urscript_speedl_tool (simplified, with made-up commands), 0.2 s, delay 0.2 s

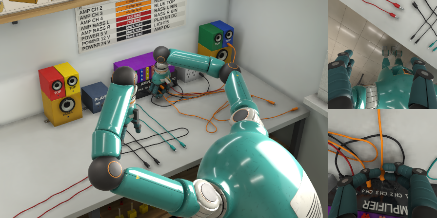R 6 1205 1899, 0 98 20, -79 13 -60, 4, tips 0 -12 130, 12 8 130, -12 10 132. L -103 974 1253, 0 100 0, 44 0 90, 126, tips 0 75 145, 12 -74 147, -12 -74 147. Base. Camera 1231, 1 56 83, 100 -2 0

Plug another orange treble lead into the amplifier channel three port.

right: speedl(in_tool([-0.008, 0.001, 0.001, 0.00, 0.00, 0.00]), a=5)
right: rq_move(255)
right: set_thumb([0.000, 0.000, 0.000])
right: set_index([0.000, 0.000, 0.000])
right: set_middle([0.000, 0.000, 0.000])
left: speedl(in_tool([0.000, 0.000, 0.000, 0.00, 0.00, 0.00]), a=5)
left: rq_move(0)
left: set_thumb([0.000, 0.000, 0.000])
left: set_index([0.000, 0.000, 0.000])
left: set_middle([0.000, 0.000, 0.000])
set_base([0.000, 0.000, 0.00])
